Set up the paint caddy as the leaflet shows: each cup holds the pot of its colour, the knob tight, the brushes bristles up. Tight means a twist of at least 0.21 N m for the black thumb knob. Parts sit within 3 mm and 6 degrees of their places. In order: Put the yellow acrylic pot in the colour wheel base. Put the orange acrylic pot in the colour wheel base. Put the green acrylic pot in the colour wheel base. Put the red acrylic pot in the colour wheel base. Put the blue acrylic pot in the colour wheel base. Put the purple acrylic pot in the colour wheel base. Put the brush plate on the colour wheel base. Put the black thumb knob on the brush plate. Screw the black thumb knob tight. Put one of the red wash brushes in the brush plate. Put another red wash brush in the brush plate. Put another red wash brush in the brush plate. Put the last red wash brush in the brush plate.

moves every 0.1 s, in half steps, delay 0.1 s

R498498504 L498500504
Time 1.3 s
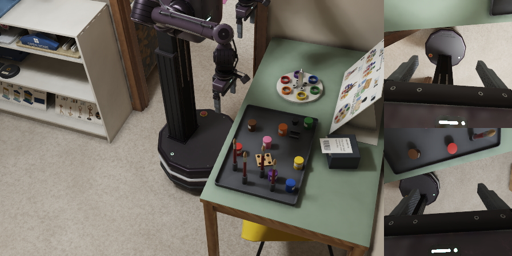C547 R514803561500600500448500414110e447718594 L542795665500600500448500415110e551697741

B501498499
B503493495
B507485490
B510477486
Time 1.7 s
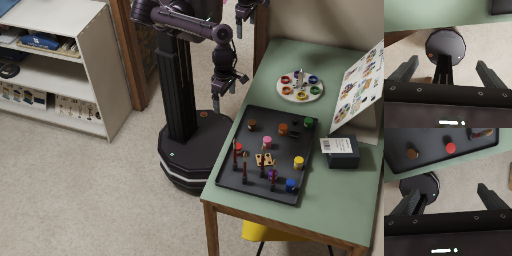C547 R512803560500600500447500415110e446718593 L541795663500600500447500415110e551697739

B513470482
B515464477
L496498498 B517459474
B519454471
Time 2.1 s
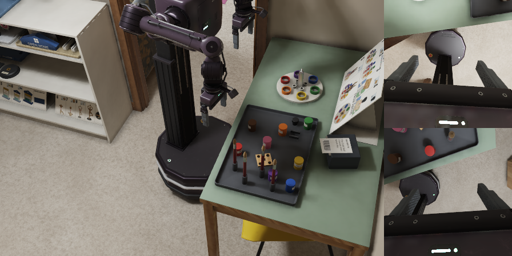C547 R501803542500600500442500418110e438718581 L536795643499600500442500419110e551697721

B521450468
B522446466
B523444465
B523443464
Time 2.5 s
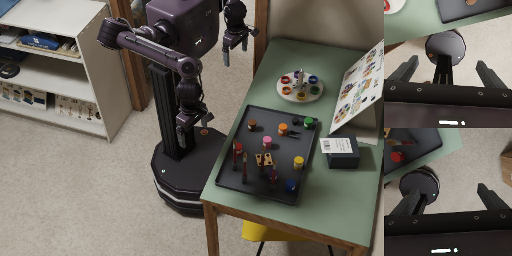C547 R480803516500600500434500425110e422718563 L526795614500600500434500425110e548697691

B523443464
B523443465
B523446466
B522448467
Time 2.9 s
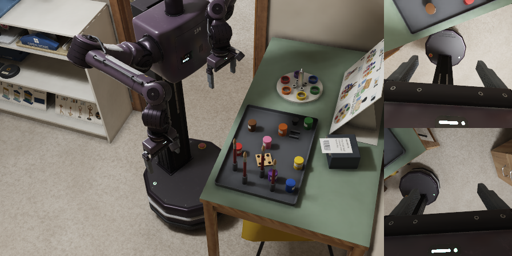C547 R454803490500600500426500432110e401718543 L510795582500600500426500433110e540697656

B520452469
B518457473
B516463477
B513469480
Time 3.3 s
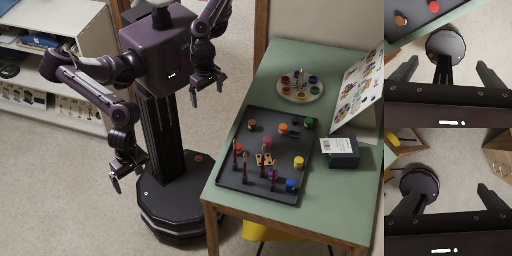C547 R430803471500600500421500439110e382718528 L495795557500600501420500439110e532697628

B510475484
B508482489
B505490493
hold
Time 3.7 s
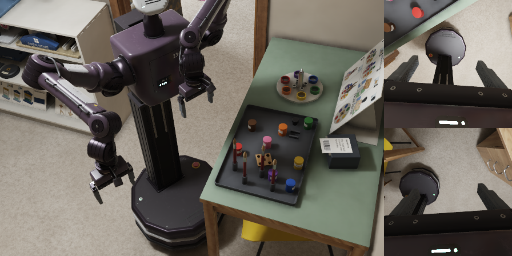C547 R418803463500600500418500443110e371718521 L486795546500600500418500443110e526697613

hold
hold
hold
hold
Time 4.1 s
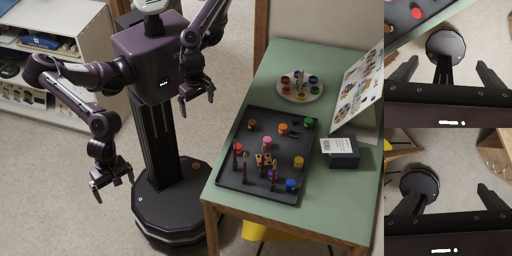C547 R419803463500600500418500443110e371718520 L487795546500600500418500443110e526697612

hold
hold
hold
hold
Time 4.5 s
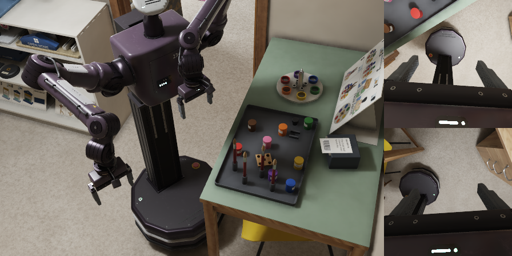C547 R418803463500600500418500443110e371718520 L486795545500600501418500443110e525697611

hold
hold
R499496502 L499500502
R499492502e503492497 Le499494491
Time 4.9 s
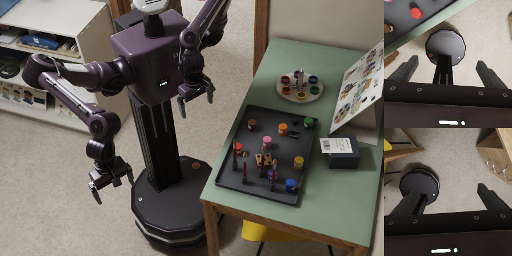C547 R418803463500600500418500443110e371718520 L486795546500600500418500443110e525697612

R501484503e503486497 Le501488487
R500480504e503480497 Le501484483
R500476504e503478497 Le501482481
R500472504e503474497 L501502503e500480478
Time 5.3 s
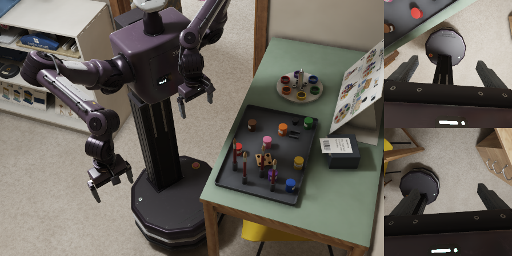C547 R418800463500600500418500443110e371715520 L486795546500600500418500443110e526695610

R501468503e504470495 Le499476476
R501464503e504466495 Le500474474
R500462504e503464497 Le501472472
R500460504e503462497 Le499472471
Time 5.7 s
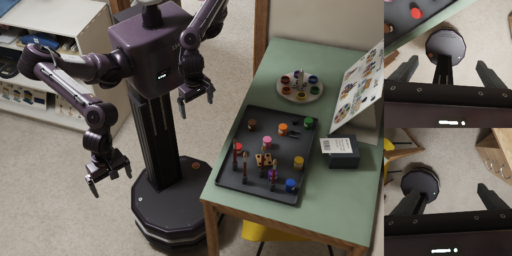C547 R418793463500600500418500443110e371708520 L486795546500600501418500443110e526690605

R500458504e505460498 Le500472470
R501456503e505458498 Le498472469
R501456503e505458498 Le498472469
R500454504e503458497 Le498472469
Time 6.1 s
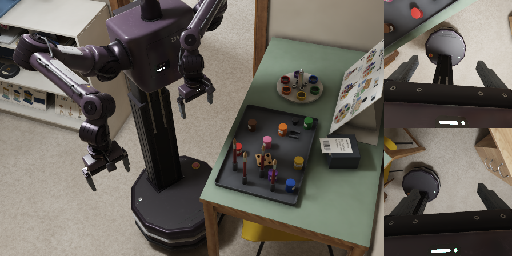C547 R418783463500600500418500443110e371699520 L486795546500600501418500443110e526683600

R498456504e503458497 Le498474469
R500458504e504460495 Le496476468
R501458503e504460495 L500498504e496476468
R501460503e504460495 Le496476468
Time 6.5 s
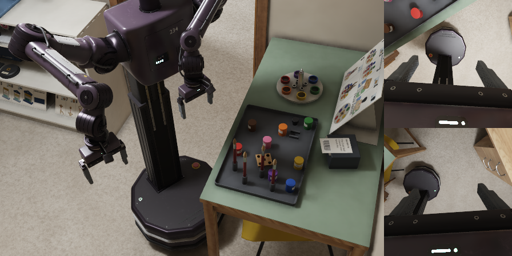C547 R418774463500600500418500443110e371690520 L486795546500600501418500443110e525677593

R500462504e504460495 Le496478468
R500466504e504464495 Le495480470
R500470504e504470495 Le495484474
R500474504e504476495 Le497488481
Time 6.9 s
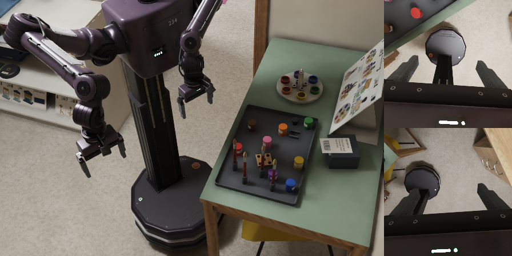C547 R418766463500600500418500443110e371682520 L486795546500600501418500443110e524672587

R500478504e504482495 Le498492484
R500482504e504486495 L501496503
R500488504e506488496
R500492504
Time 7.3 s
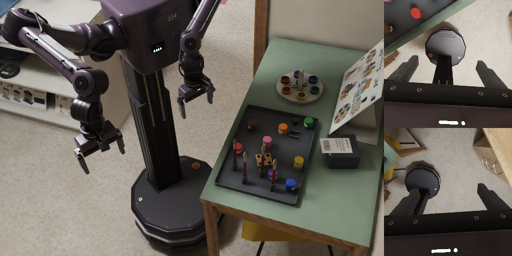C547 R418763463500600500418500443110e370677520 L486795546500600500418500443110e524670583

hold
hold
L503498503
L514500502500496500500
L531502498500490500500
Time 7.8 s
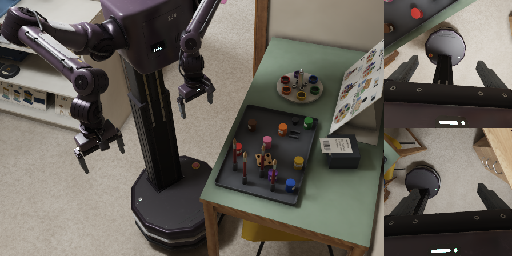C547 R418762463500600500418500443110e370676520 L487795546500600500418500443110e524669583

R501498503 L547506491498480499500
L560510486498472499500
L568512483498466499500
L569514479498464499500
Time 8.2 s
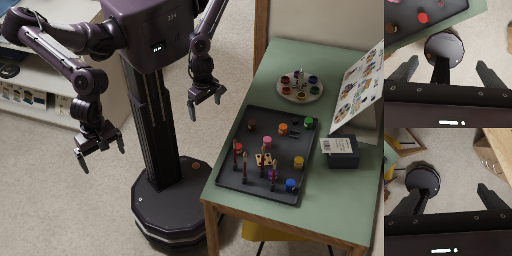C547 R418762463500600500418500443110e371676520 L494797544500600500424500434110e529671584

L567514478498462499500
L565514479499462497500e550536499
L565514479499462497500e563548500
L566514477498462499500e561554504
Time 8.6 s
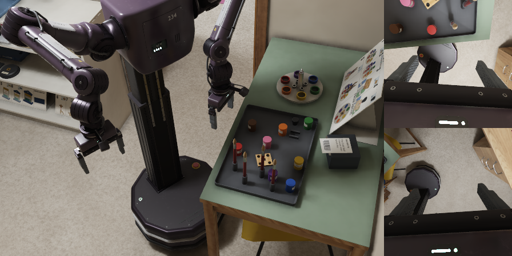C547 R418762463500600500418500443110e370677520 L511800538501600499449500414110e538676585

L567514478498462499500e556556506
L567514480499464497460e550558504
L565514479499464497460e546558504
L564516481501462498460e540558503
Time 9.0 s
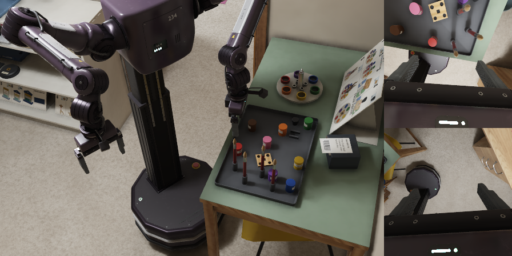C547 R418762463500600500418500443110e370677520 L526804532502600499476500403110e551688587

L563518483499462497500e532554502
L563522485499464497460e526552500
L561530488499462497462e520552498
L561538495500462496500e515548495
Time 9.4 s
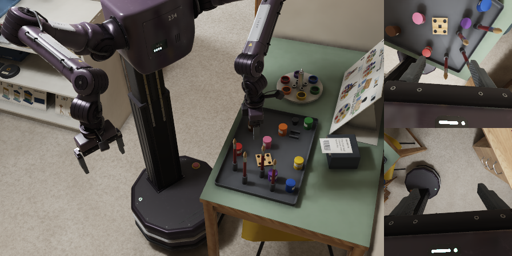C547 R418762463500600500418500443110e370676520 L540808528503600500504500400076e559700588

L556542500500464496500e513552495
L554546501500464496500e512554496
L555550503502462496500
L553550502502462496500
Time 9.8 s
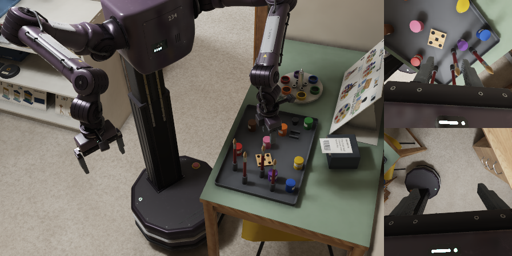C547 R418762463500600500418500443110e370677520 L553818527506600502533500406052e563711588

L553550502500462496500
L553550502499464497500
L553550502501464498500
L553550502502464496500
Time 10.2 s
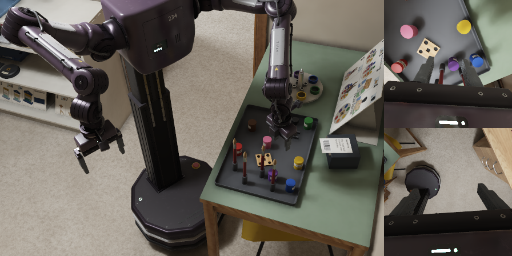C547 R418762463500600500418500443110e370677520 L563828526507600505556500417052e563720586

L553550502502464496500e486564481
L549548503502466496500
L539542505501472498500
L529532503501480498500
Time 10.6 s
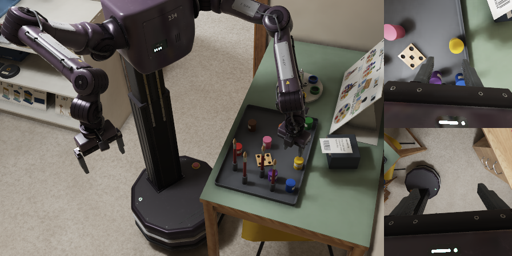C547 R418762463500600500418500443110e370676520 L576841526507599509579500438052e560732583

L517522505501488498500
L509514504498494499500
L505508504498496499500
hold
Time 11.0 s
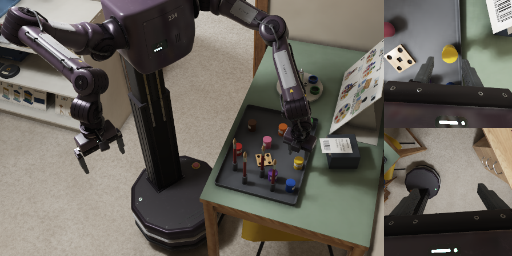C547 R418762463500600500418500443110e370676520 L581847527506599510585500447052e557737580

hold
hold
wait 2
L500496506
hold
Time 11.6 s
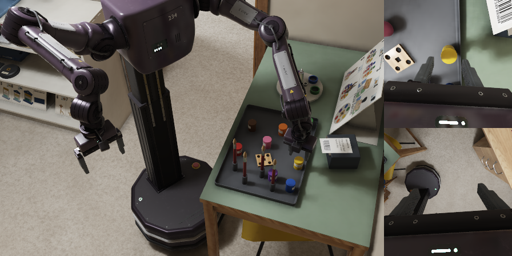C547 R418762463500600500418500443110e370676520 L581847527507599510585500448052e557738580

hold
hold
L501512507
L503526508
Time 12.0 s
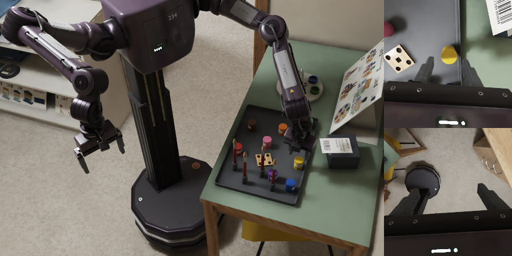C547 R418762463500600500418500443110e370676520 L581847527507599510585500448052e557738580

L501520507
hold
hold
L500498504
hold
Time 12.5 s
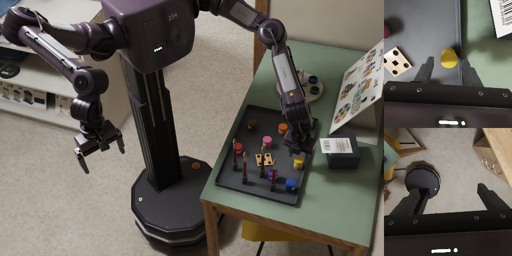C547 R418762463500600500418500443110e370676520 L582851527507599510585500448052e556740580

L500502504
L501520503
L503538503
L502536505
L502522505
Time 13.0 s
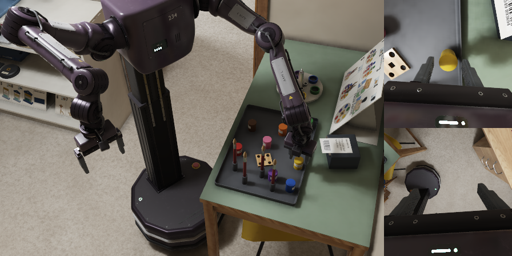C547 R418762463500600500418500443110e370676520 L582856527506599510585500448052e553744578

L500508506e486524492
Le491520496
L500498506
L500498506500500500496
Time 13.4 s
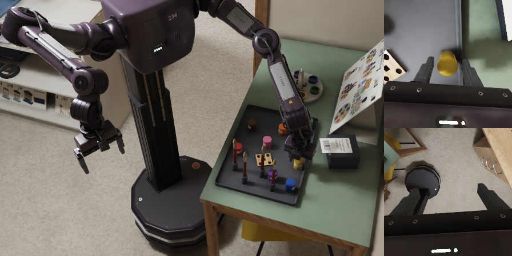C547 R418762463500600500418500443110e370676520 L583859527507599510585500448052e551748577

hold
L498498504
hold
L498498506499500502496
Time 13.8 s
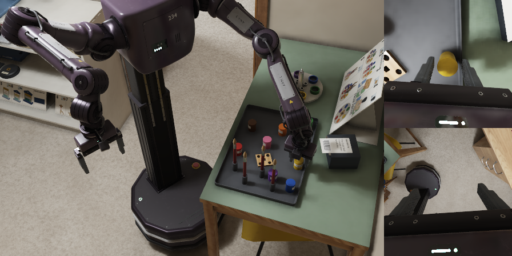C547 R418762463500600500418500443110e370676520 L583859527507599511585500448048e551749577

hold
L500498506500500500496
hold
L498498504500500500496
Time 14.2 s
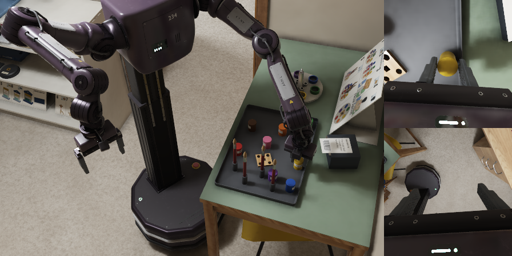C547 R418762463500600500418500443110e370676520 L583859527506599510585500448040e551749577

hold
L498496506500500500496
hold
hold
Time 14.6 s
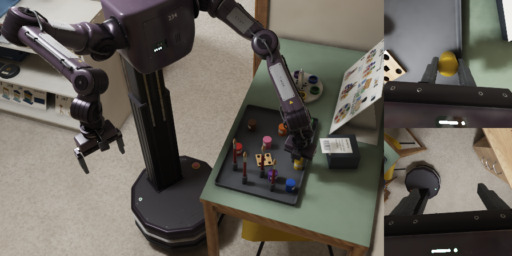C547 R418762463500600500418500443110e370676520 L583859527506599511585501448035e551749577

hold
L498498506500500500496
L498496506
L500482506
L501466509
L505450526
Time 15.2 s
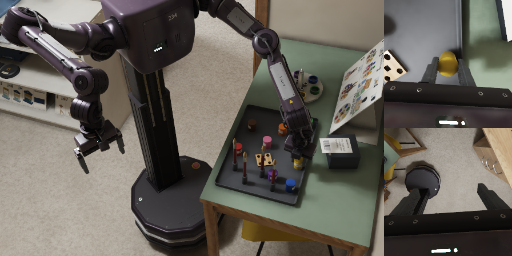C547 R418762463500600500418500443110e370676520 L583857527506599511585500448035e552748578

L507438546
L511434567
L512438585499498502500e558444580
L516450597
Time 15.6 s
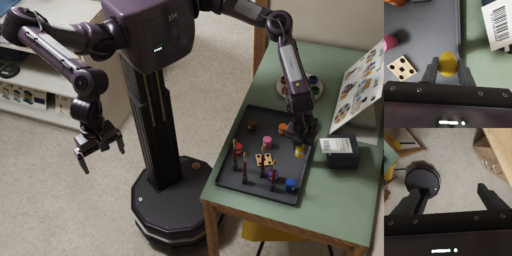C547 R418762463500600500418500443110e370676520 L584845536507599510585500448035e565736590

L517462605500496500500
L519474605
L518484607501498503500
L520490608501496503500
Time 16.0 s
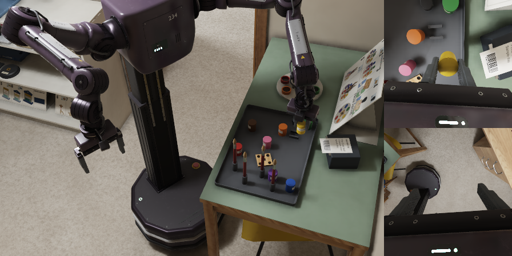C547 R418762463500600500418500443110e370677520 L588836558506599510587499450035e574727613

L520490608
L520490608500496500500
L518492607500496500500
L520496608502496501500
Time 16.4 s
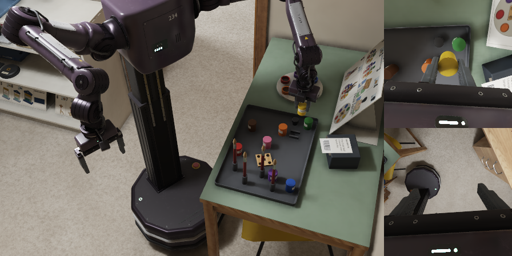C547 R419762463500600500418500443110e370677520 L593834581505599510588500452035e575725636

L522498609503494499500
L521506606501494498500
L521518602500496500500
L517534594500496500500
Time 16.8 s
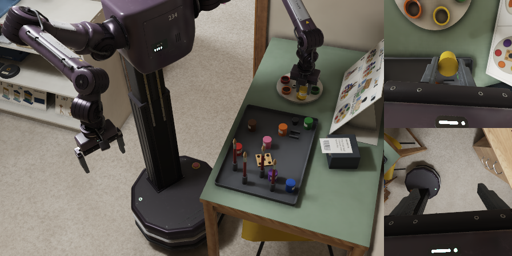C547 R419762463500600500418500443110e370677520 L597834602505599511589500455035e570726656

L515546580
L511548557501498498500
L507540535
L503528519
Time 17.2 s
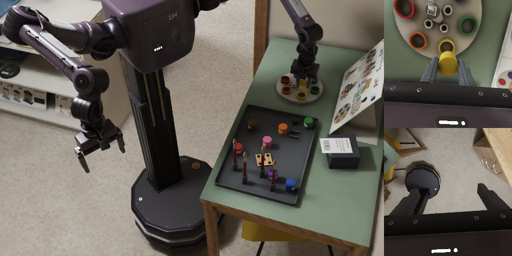C547 R419762463500600500418500443110e371677520 L601842621505599511590500457035e567728663

L499518508
L497508503
hold
hold
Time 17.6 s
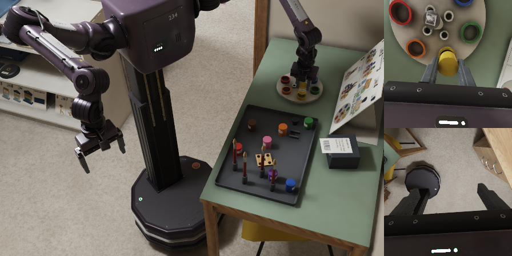C547 R419762463500600500418500443110e371677520 L602849625505599511591500458035e567729662

hold
hold
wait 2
L496498498
hold
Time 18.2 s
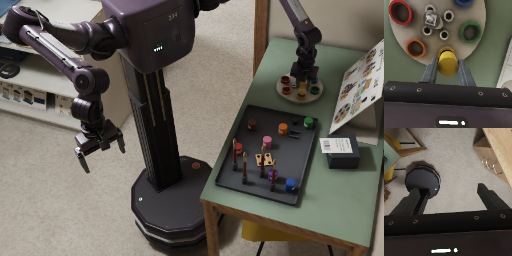C547 R419762463500600500418500443110e371677520 L602849625505599511591500458035e567729662

L498498499
hold
hold
L497506503502498501500
L496516505
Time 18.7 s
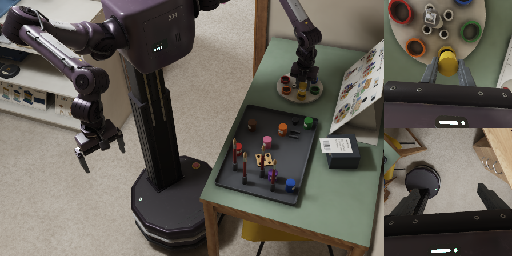C547 R419762463500600500418500443110e371677520 L602849624505599511591500458035e567729661

L497516503
L497512501
L497512501
L497516501e503512488
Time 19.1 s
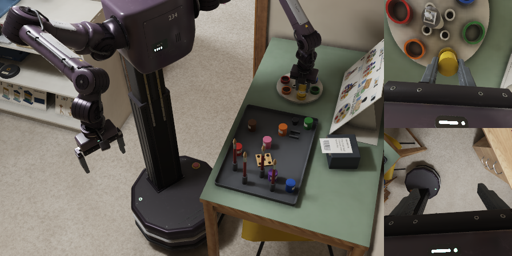C547 R419762463500600500418500443110e371677520 L602852624505599512591501459035e569729659

L497516501e500514494
L497512503
hold
L498500499
